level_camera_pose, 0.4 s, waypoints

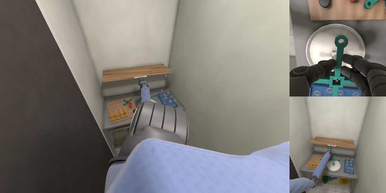R -5 797 989, 12 99 9, -34 -5 94, 8, tips 0 -13 175, 15 18 177, -15 17 178. Base. Head -77 38. Camera 1759, 0 62 78, 100 0 0
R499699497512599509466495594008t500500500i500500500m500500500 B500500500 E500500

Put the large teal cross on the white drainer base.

R499703497512599509466495594000t500511496i500492497m500487495
